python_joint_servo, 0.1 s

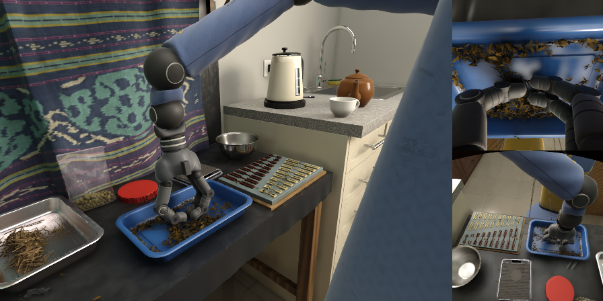R joints 106 3 -117 106 -60 18 -89, 584 139 11, -17 -3 -99, 17 -99 0, 4, tips 0 -14 159, 15 13 160, -15 13 160. Torso joints 566. Base. Camera 49 311 385, 83 -45 -34, -49 -87 -4
arm.servo_j([1.848, 0.053, -2.050, 1.848, -1.053, 0.313, -1.546])
arm.gripper.move(0.004)
arm.move_thumb(0.000, -0.014, 0.159)
arm.move_index(0.015, 0.013, 0.160)
arm.move_middle(-0.015, 0.013, 0.160)
torso.move(0.566)
base.move(0.000, 0.000, 0.000)

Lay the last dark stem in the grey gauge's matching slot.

arm.servo_j([1.852, 0.057, -2.046, 1.846, -1.055, 0.321, -1.547])
arm.gripper.move(0.005)
arm.move_thumb(0.000, -0.013, 0.159)
arm.move_index(0.015, 0.015, 0.162)
